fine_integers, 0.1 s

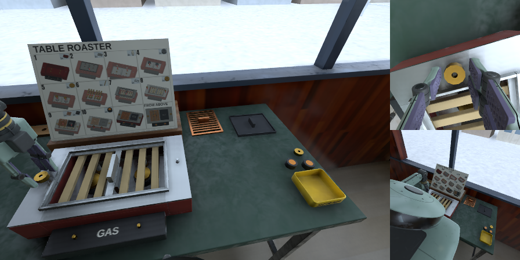R 563 333 109, 0 0 -100, 96 -30 0, 38. Base. Camera 239 -14 477, 75 -13 -65, -17 -99 0
56261,33334,10884,-25281,-18643,-95,3833,0,0,0

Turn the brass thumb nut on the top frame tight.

56278,33341,10880,-19641,-24487,-93,3836,2,9,-1
